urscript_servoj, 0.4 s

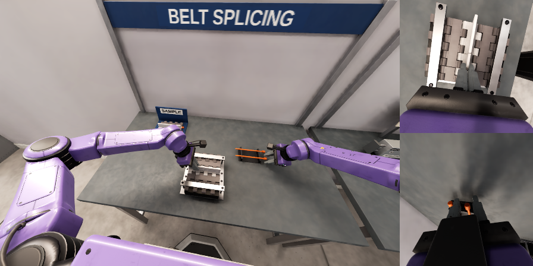R joints 116 55 36 99 96 37 -73, 560 -288 881, 32 26 -91, -94 -1 -34, 30. L joints 85 51 84 118 72 73 -45, 429 77 935, 0 -38 -92, -100 -1 0, 5. Torso joints 779. Base. Camera 129 12 1495, 67 10 -73, 15 -99 0
servoj([2.0207, 0.9614, 0.6257, 1.7282, 1.6816, 0.6492, -1.2719]) # right
rq_move(173) # right
servoj([1.4817, 0.8852, 1.4680, 2.0531, 1.2500, 1.2745, -0.7851]) # left
rq_move(241) # left
set_torso([0.779])
set_base([0.000, 0.000, 0.0000])

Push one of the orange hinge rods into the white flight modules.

servoj([2.0159, 0.9599, 0.6271, 1.7253, 1.6826, 0.6463, -1.2721]) # right
rq_move(181) # right
servoj([1.4802, 0.8853, 1.4671, 2.0525, 1.2500, 1.2722, -0.7861]) # left
rq_move(255) # left
set_base([0.000, 0.000, 0.0002])
